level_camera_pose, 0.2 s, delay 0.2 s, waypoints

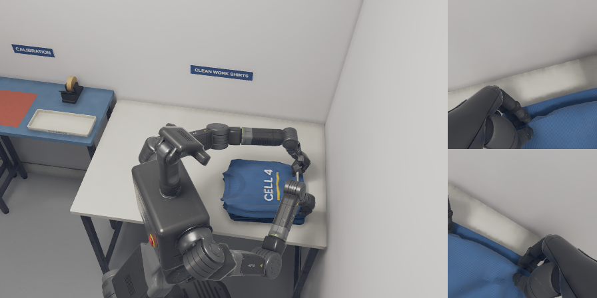R 377 1565 1043, -24 92 30, 97 26 -2, 1, tips 18 42 123, 20 59 126, 4 57 125, -12 52 122, -28 53 110. L 384 1567 1205, -22 96 -18, -94 -26 -24, 1, tips 18 -37 123, 23 -53 126, 4 -53 125, -12 -48 121, -27 -49 109. Base. Camera 2444, 3 76 65, 100 -4 0
R594891511476592530597526498001t500500500i500500500m500500500r500500500l500500500 L596892551478596482406474476001t500500500i500500500m500500500r500500500l500500500 B500500500

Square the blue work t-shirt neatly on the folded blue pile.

R598891511477593529597525499000t500522489i500482493m500491496r500499500 L600892551479596483406475476000t501472487i495520491m500509495r501504498
